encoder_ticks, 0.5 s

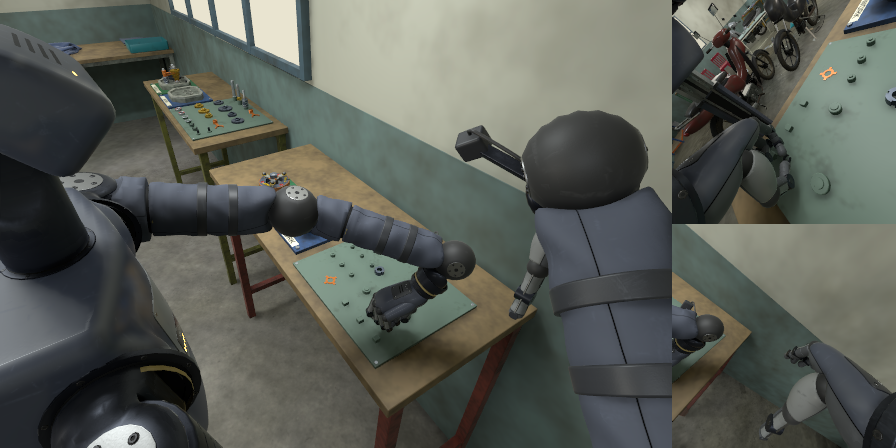R joints 100 60 -62 111 -101 98 -133, 505 -275 356, 0 0 -100, 100 0 0, 96, tips 15 -12 123, 21 106 124, 4 106 125, -13 107 122, -28 104 102. L joints 80 -14 -102 33 103 -112 -162, 513 -21 18, 0 0 -100, 85 -52 0, 2, tips 17 -34 107, 19 -57 108, 6 -45 63, -10 -43 56, -22 -42 51. Torso joints 702. Base. Camera 131 -389 672, 45 67 -60, 83 -56 0
3184,2729,1339,3310,899,3166,533,96,15,-12,123,21,106,124,4,106,125,-13,107,122,-28,104,102,2954,1885,890,2428,3222,773,204,2,17,-34,107,19,-57,108,6,-45,63,-10,-43,56,-22,-42,51,702,0,0,2048

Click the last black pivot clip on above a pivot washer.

3184,2730,1340,3311,900,3166,533,96,15,-12,123,21,106,124,4,106,125,-13,107,122,-28,104,102,2996,2112,962,2660,3298,782,430,0,18,-43,103,20,-49,104,6,-45,63,-10,-43,56,-22,-42,51,702,0,0,2048
